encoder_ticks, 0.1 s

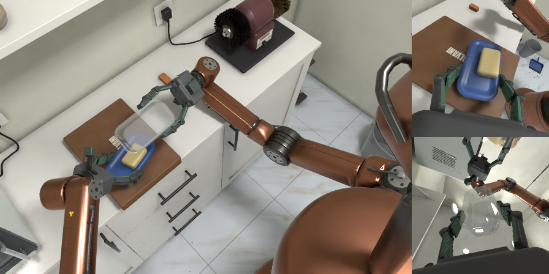R joints 71 7 6 52 -69 89 67, 706 79 1028, -24 94 24, -77 -4 -63, 89. L joints 73 72 -44 98 112 -64 -34, 740 205 859, 22 -66 -72, -95 -31 -1, 100. Torso joints 190. Camera 237 305 1809, 37 -32 -87, -68 -73 -2
2854,2129,2117,2641,1259,3062,2808,89,2882,2865,1546,3160,3317,1322,1660,100,190

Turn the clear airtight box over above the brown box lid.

2824,2165,2110,2694,1222,3072,2620,72,2880,2866,1545,3164,3313,1326,1663,118,190
